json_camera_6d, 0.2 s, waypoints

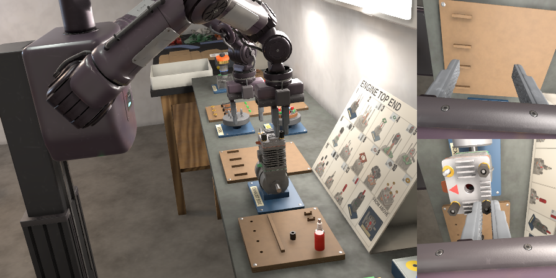R 181 -23 1181, 11 92 37, 99 -14 6, 11. L 122 -63 1456, 11 92 37, 99 -13 4, 69. Base. Camera 630, -11 -92 -38
{"right": {"position": [0.181, -0.023, 1.181], "rotation": [-0.108, -0.363, 0.926, 0.988, -0.140, 0.060], "gripper": 0.011}, "left": {"position": [0.122, -0.063, 1.456], "rotation": [-0.089, -0.365, 0.927, 0.990, -0.133, 0.043], "gripper": 0.069}, "base": [0.000, 0.000, 0.000]}

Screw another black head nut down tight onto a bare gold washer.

{"right": {"position": [0.181, -0.023, 1.181], "rotation": [0.679, -0.346, 0.648, 0.726, 0.184, -0.663], "gripper": 0.000}, "left": {"position": [0.122, -0.063, 1.455], "rotation": [-0.086, -0.364, 0.927, 0.990, -0.132, 0.039], "gripper": 0.069}, "base": [0.000, 0.000, 0.000]}
